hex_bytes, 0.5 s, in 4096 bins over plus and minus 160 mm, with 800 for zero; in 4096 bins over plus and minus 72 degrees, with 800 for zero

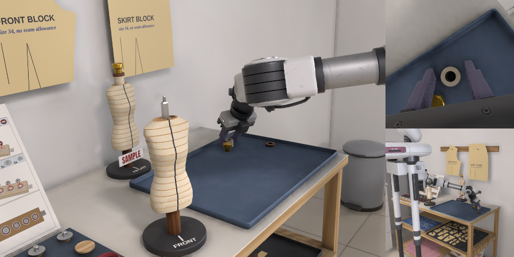R 93 425 1217, -27 84 48, 87 0 49, 44. Base. Camera 1213, -2 30 95, 100 5 0

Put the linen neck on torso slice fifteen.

8197FB7E3800800800CE2800800800
